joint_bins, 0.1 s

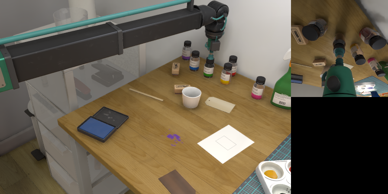R joints -73 90 292 292 0 -89 -64, 364 1018 82, 0 0 -100, 68 73 0, 0. Torso joints 522. Camera 874 13 688, -52 62 -59, 76 65 0

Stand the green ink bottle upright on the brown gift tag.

128 130 127 127 128 126 128 0 128
